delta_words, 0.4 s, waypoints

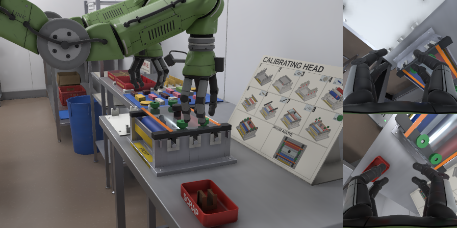R 67 223 800, 0 100 1, 38 0 92, 57, tips 18 -37 147, 18 36 146, -18 36 147, -18 -36 146. L -77 223 1162, 0 100 -1, 92 0 -40, 56, tips 18 37 147, 18 -35 147, -18 -35 147, -18 36 147. Base. Camera 381, 0 27 96, 100 0 0

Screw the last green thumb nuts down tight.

R right 19 near 40 ccw 31 open 3t500499500i500502500m500502500r500498500 L left 13 away 42 tipaway 1 ccw 31 open 4t500502500i500498500m500498500r500503500 B500500500
